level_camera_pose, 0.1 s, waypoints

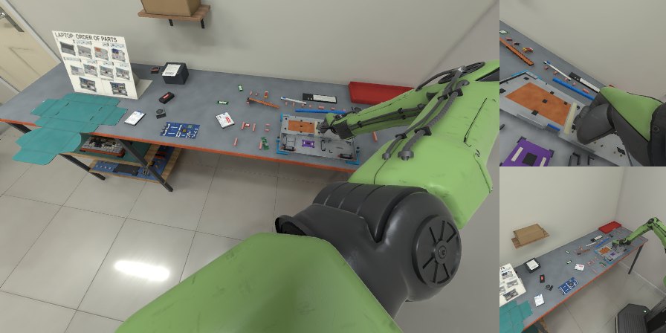R 342 600 556, 0 98 19, 26 -19 95, 0, tips 31 57 83, 17 48 125, 6 43 74, -10 40 66. Base. Camera 641, 0 86 52, 100 0 0
R585650389500598519526481595000t500500500i500500500m500500500r500500500 B500500500

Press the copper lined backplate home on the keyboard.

R583648397500599517522484596000t494488498i497501500
